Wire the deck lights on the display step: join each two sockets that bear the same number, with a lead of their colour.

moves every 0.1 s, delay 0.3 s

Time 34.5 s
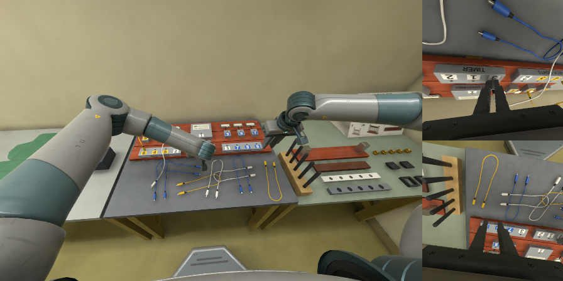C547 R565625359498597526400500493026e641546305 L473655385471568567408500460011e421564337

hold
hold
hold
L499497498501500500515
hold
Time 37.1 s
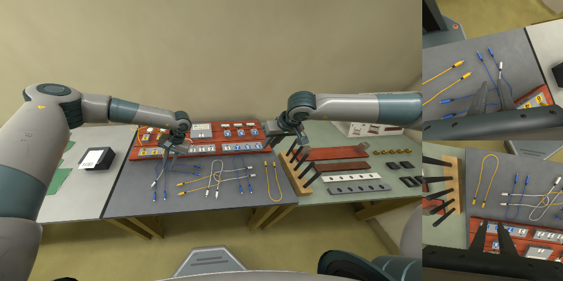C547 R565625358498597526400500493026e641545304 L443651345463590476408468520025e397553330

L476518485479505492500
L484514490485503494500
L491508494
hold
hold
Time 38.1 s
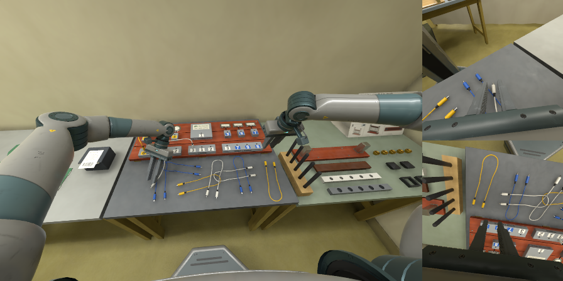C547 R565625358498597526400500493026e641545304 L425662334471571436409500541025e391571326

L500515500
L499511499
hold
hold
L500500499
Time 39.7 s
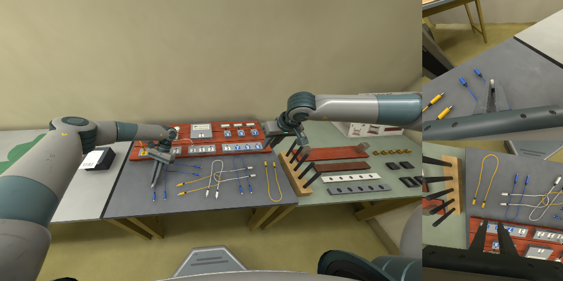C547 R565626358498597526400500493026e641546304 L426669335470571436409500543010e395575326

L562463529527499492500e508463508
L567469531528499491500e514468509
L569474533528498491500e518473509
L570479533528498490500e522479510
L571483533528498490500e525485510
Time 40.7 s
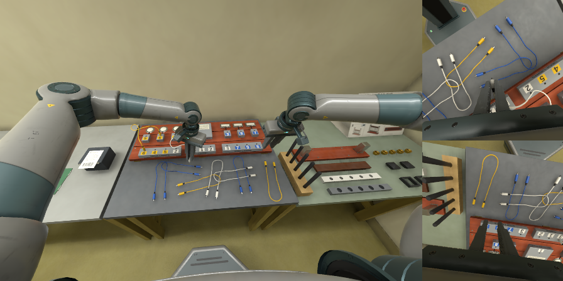C547 R565625358498597526400500493026e641546304 L475647358490599498407491536010e404553332

L567493536528499488500
L563496539528499488500
L558499541527499488500
L548508538524499489500
L536515532521499491500
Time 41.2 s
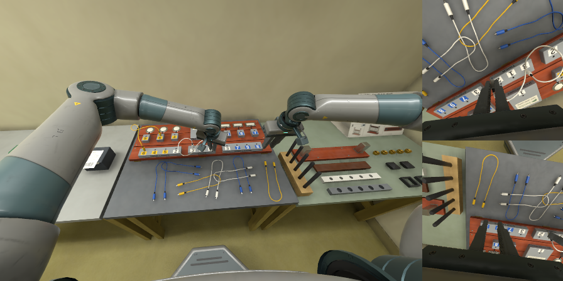C547 R565625358498597526400500493026e641546304 L504643373506593537405493531010e419553336

L522520521516500493500
L510519511511500495500
L502514504507500497500
hold
hold
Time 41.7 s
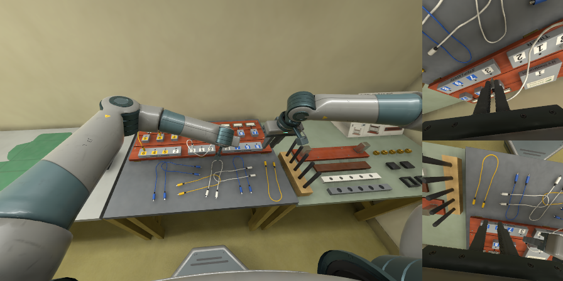C547 R564626358498597526400500493026e641545304 L522648386517576562404498529010e431565337

hold
hold
hold
L499500500498500500500
L499502500496500500500
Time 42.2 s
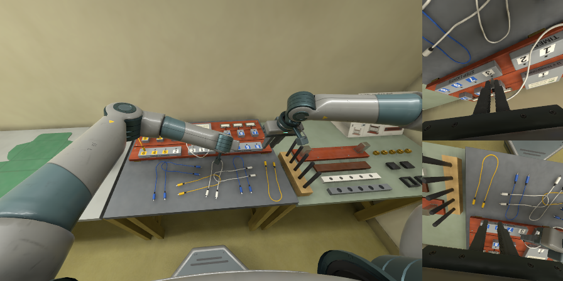C547 R565625358498597526400500493026e641546304 L522651387518573566404498528010e431570336

L499504501
L499507500
L499509499
L499511498
L499513498
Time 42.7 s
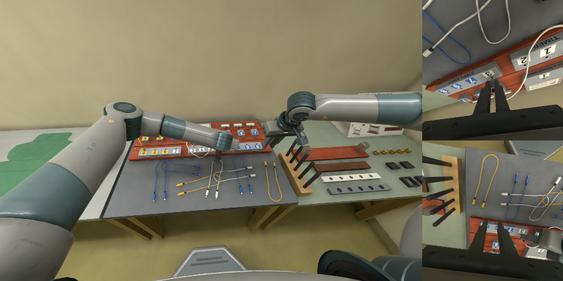C547 R565625358498597526400500493026e641546304 L522652387518575563404499528010e431569336

L498516498
L498515498
L498513498498500501500
L498506498
L498501498
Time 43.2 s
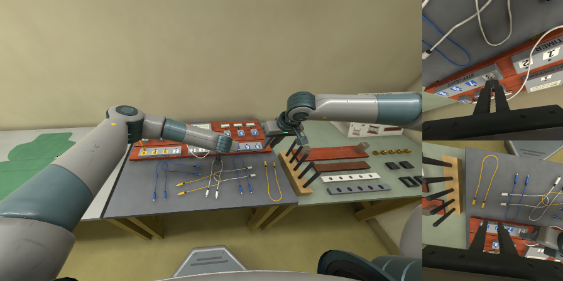C547 R565625359498597526400500493026e641546305 L523655388519574565404499529011e432572337

L498499498
L498497498
hold
hold
R507495492499502500500 L498497498500500500515
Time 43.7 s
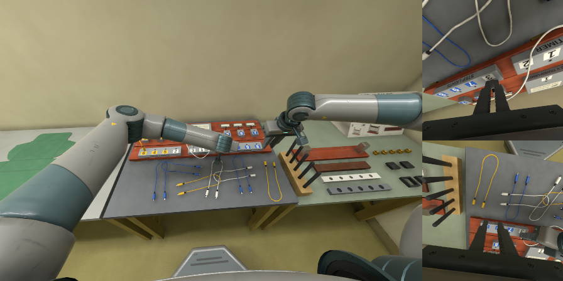C547 R565626358498597526400500493026e641546304 L522655387518575564404499529010e432572336

R517492484497505501500 L498496497
R533486472494510502500 L497492490
R546482461492513502500 L495487481499499499500
R555479454491516502500 L493478469496494494500
R559478451490517502500 L490472461491489487500
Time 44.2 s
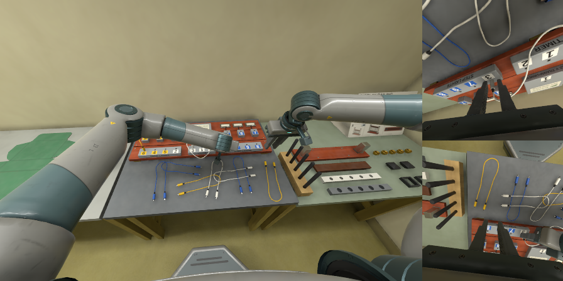C547 R568624355499597524400499497026e643545302 L522654387518576563404499529025e432571336

R560477450489517501500 L487474460486483481500
R559478451489517501500 L483481463483480478500
R552480456490515500500 L479491469481478477500
R545483462491513500500 L475499473481477477500
R534486471493510499500 L473505476480476478500
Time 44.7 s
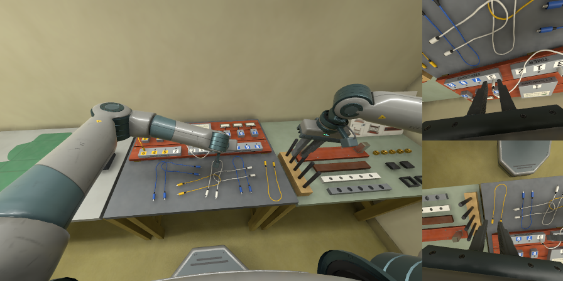C547 R588617339499599513402497517026e656547278 L519646376521578559402512518025e423569336

R524490480495507499500 L472507477479476479500
R513494488497504499500 L471508479478475480500
L471509480478475482500
L470510481477475483500e462517478
L471511482476475484500
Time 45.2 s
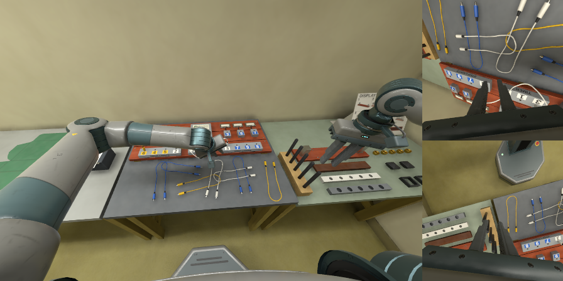C547 R607610324499600501406499535026e662550259 L508646364531585542414544474025e405578330

L471511483476475485500
L471512483475475486500
L470513483475475488500
L471515484475474489500
L472516485474475491500
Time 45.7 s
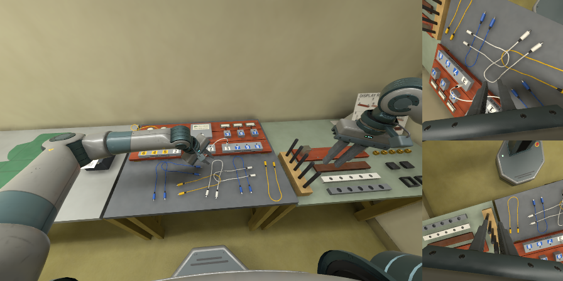C547 R608610323500600500407500536026e662551257 L496650356539589525443544431025e388586321

L473518486474475492500
L476517489477478494500
L481516490480481495500
L486513493485486497500
L490510495489490498500
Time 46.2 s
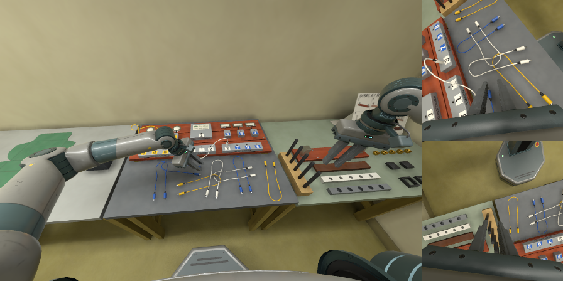C547 R608610323500600500407500536026e662551257 L485657350546589507479518404025e377592311

L494505497
hold
L499500499499499500500
L499499499
hold
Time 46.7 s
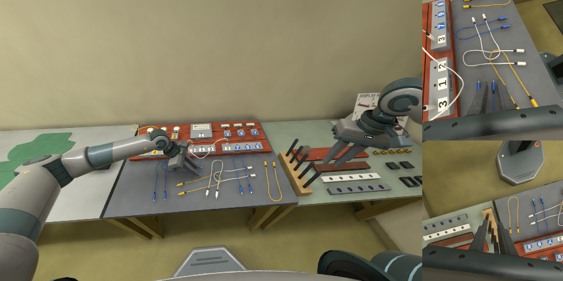C547 R608610323500600500407500536026e662551257 L480662348549587499496500400025e374595306

L499499499
hold
hold
hold
R498498499
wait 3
L499499499500502496500
L499500499499505492500
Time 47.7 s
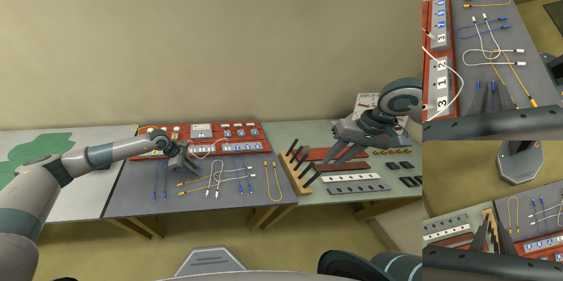C547 R608610323500600500407500536026e662551258 L480662348548587498497500400025e374596306

L498501499499508487500
L499503500498510484500
L499506500499509482500
L499510500499508483500
L499514499500506488500
L499516499500504493500
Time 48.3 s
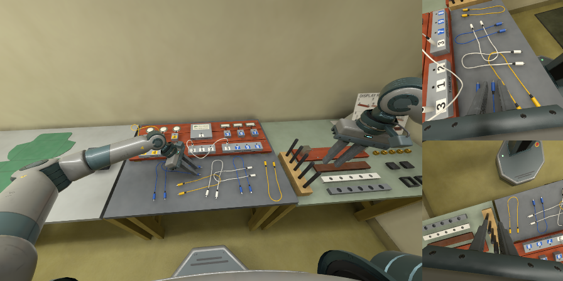C547 R608610323500600500407500536026e662551258 L479663348558581493489499401025e372598303

L499514499
L499511499
hold
hold
hold
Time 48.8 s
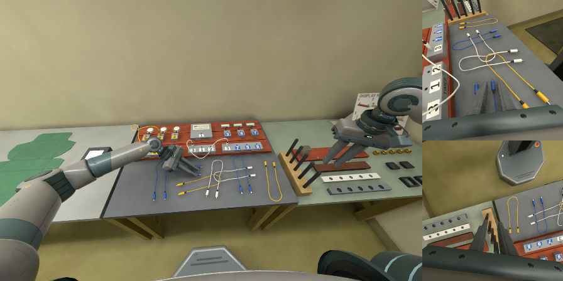C547 R608610323500600500407500536026e662551258 L479668349570570486481500402025e373606299

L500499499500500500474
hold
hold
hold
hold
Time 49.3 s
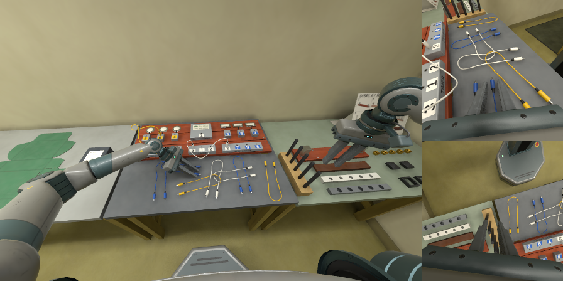C547 R608610323500600500407500536026e662551258 L479670349570570486481500402012e373606298

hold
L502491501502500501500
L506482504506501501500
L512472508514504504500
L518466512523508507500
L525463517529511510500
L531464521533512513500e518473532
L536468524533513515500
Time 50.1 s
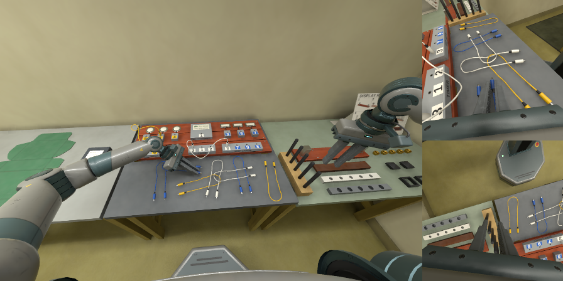C547 R608610323500600500407500536026e662551258 L481666350568572490479506402010e373604300

L540473526533514517500
L542478526532515519500
L543482527531515520500
L543485528529515522500
L543486529528515523500
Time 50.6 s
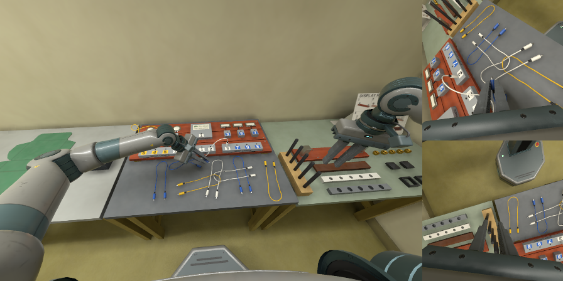C547 R608610323500600500407500536026e662551258 L494652359554583514459541419011e381594313

L544488529526515525500
L544489529525515527500
L543491530524515529500
L542493531522515530500
L540497531520514531500
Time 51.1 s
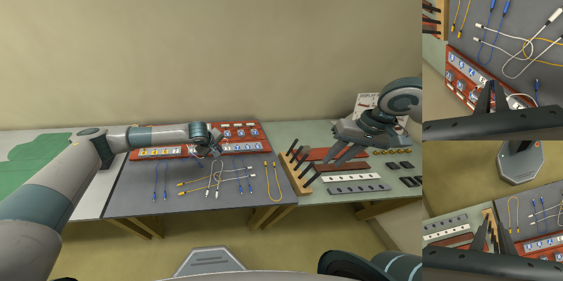C547 R608609323500600500407500536026e662551258 L513646370534585540429551452010e406586328

L537502530517513530500
L530509525515511528500
L522515518512509524500
L513517510508506518500
L506514504505504513500
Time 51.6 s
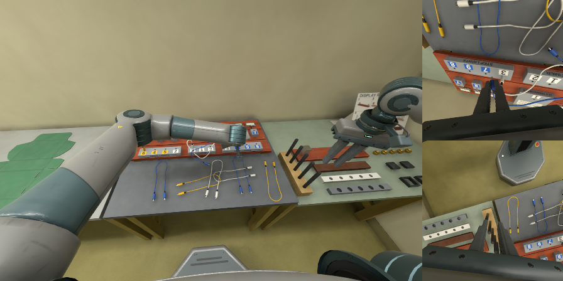C547 R608610323500600500407500536026e662551258 L529645382511579560406528480010e441575336

L502509501
L500504499
L499501499501501501500
hold
hold
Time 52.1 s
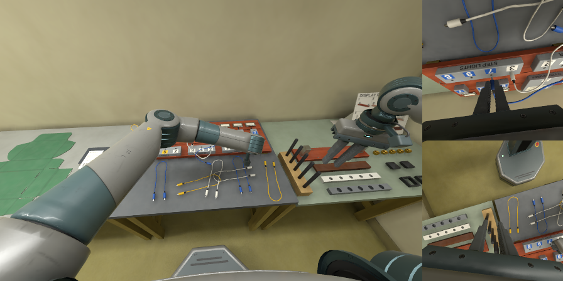C547 R607609323500600500407500536026e661551258 L537651389495571570400500493010e460574333

hold
L500498498502500500500
L500497498506500500500
L500497499512500500500
L499498500517500501500
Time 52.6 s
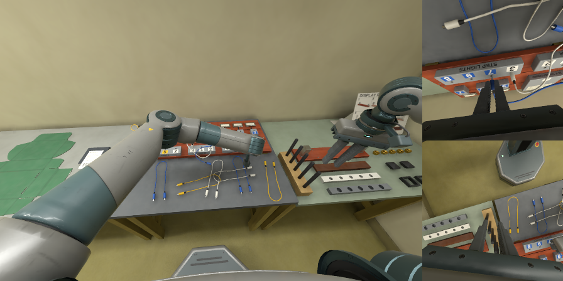C547 R607609323500600500407500536026e661551258 L537651389495570571400499494010e460575333

L499499501518500501500
L500499501517500501500
L500499500514500500500
R499499499 L500500499510500500500
hold
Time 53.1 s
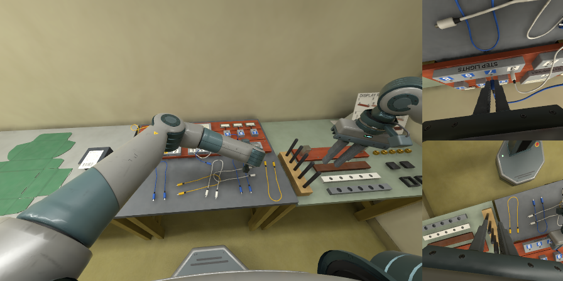C547 R607609323500600500407500536026e661551258 L537651389495556583400500494010e463577332

hold
hold
hold
L499501500502500500500
L498503501503500500500
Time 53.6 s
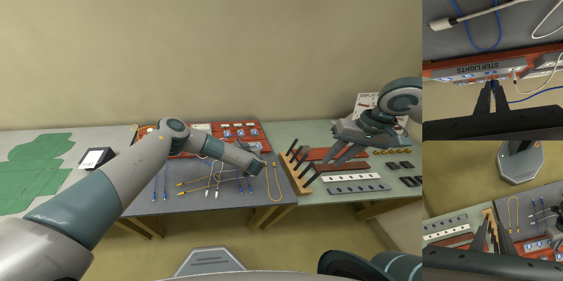C547 R607610323500600500407500536026e661551258 L538651389495546589400500494010e465580330

L498506500
L499507500
L499509499
L499511498
L499515498
L499518498
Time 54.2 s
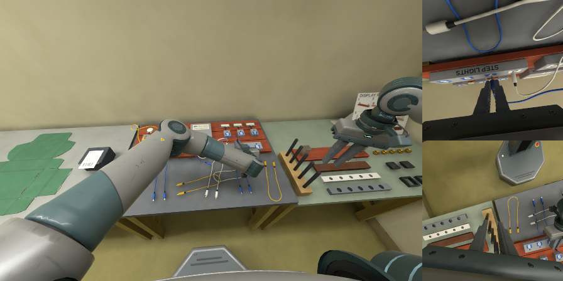C547 R607610323500600500407500536026e661551258 L537653390495544590400500494010e466582330

hold
hold
L499506499
L499502499
L499499499
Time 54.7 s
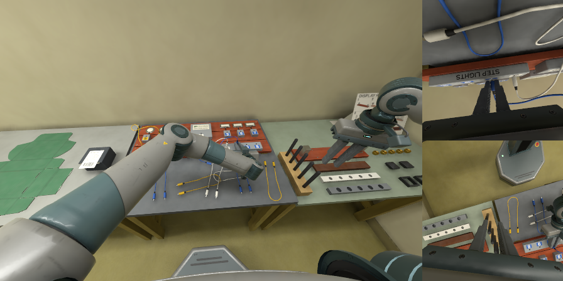C547 R608610324500600500407500536026e662551259 L538656390495541591400501494011e468585329

L499498499
L499497499
hold
hold
L499497500500500499510
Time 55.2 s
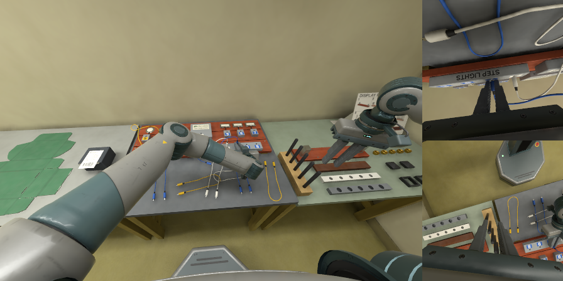C547 R608610323500600500407500536026e661551258 L537656390495543590400500494010e467584329

L499497500501500499508
hold
L499500498500500500500
hold
L499499499497500500500
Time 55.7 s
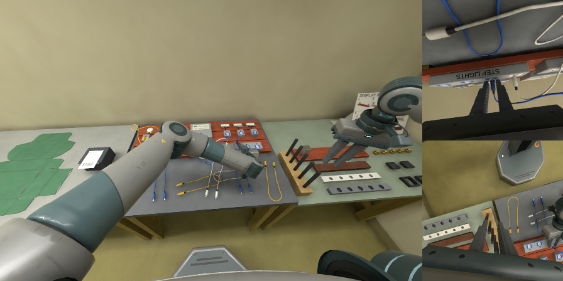C547 R607609323500600500407500536026e661551258 L537655390495544590400501494018e466583329

L499498500493499500500
L498497501487499499500
L499497502482499499500
L499497502481499498500
L499496501482499498500
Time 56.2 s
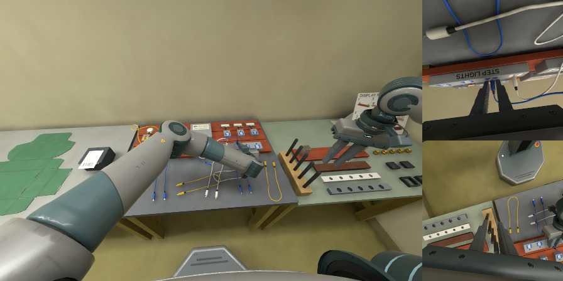C547 R607610323500600500407500536026e661551258 L537655390495546588400501494018e466582329

L499497500485500498500
L500497499489500499500
hold
hold
hold
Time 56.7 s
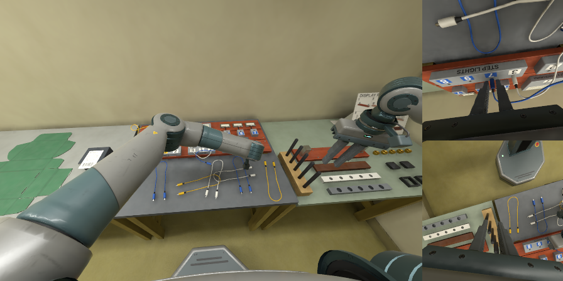C547 R607610323500600500407500536026e661551258 L537654391494567574400500492018e462577332

L499498499500500500481
hold
hold
hold
hold
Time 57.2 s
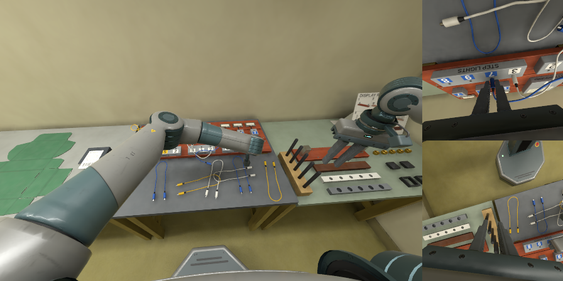C547 R608610323500600500407500536026e661551258 L537654391494571571400500492011e462576332

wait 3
L498498500
hold
hold
L498498499502500500500
L498498499504500499500
L498498499505500499500e500509498
L498499499505500499500
L498501499
L498504499
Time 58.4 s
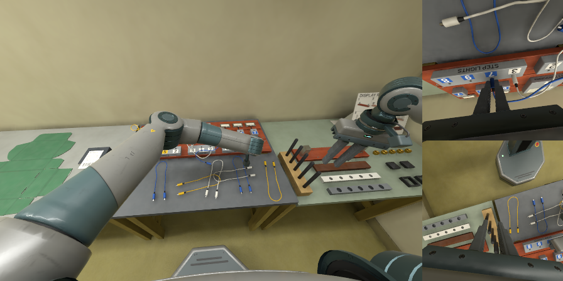C547 R607610323500600500407500536026e661551258 L537654391495570571400501492010e461576332

L498509499501499501500
L498514499
L498515499
L498513499
L498507499
